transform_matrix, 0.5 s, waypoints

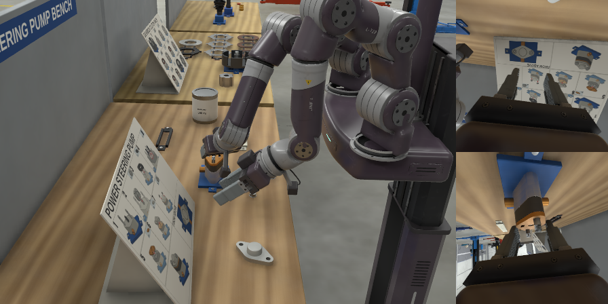R 452 -62 88, 26 -73 -64, 94 33 0, 55. L 414 247 149, 75 -13 -65, 17 99 0, 52. Base. Camera 394 1160 729, 1 -89 -46, -100 -3 2
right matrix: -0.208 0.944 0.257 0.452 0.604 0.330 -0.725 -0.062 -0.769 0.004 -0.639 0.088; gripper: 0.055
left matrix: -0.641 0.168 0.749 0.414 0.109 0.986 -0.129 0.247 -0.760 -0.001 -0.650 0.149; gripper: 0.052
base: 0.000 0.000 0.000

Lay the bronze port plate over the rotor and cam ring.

right matrix: -0.212 0.941 0.263 0.452 0.597 0.338 -0.728 -0.062 -0.774 0.003 -0.633 0.092; gripper: 0.066
left matrix: -0.664 0.043 0.747 0.426 0.018 0.999 -0.042 0.251 -0.748 -0.014 -0.664 0.165
base: 0.000 0.001 0.000
